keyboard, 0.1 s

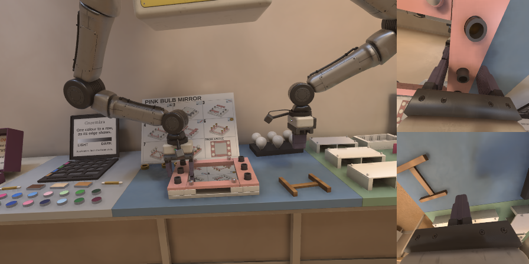R 323 263 775, -1 100 0, 6 0 100, 0. L -86 318 753, 0 100 -1, -100 0 5, 63. Base. Camera 361, -2 24 97, 100 8 0

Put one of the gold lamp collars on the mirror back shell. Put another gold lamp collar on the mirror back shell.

R> a10 f2 w5 e4 z40 L> r9 z6
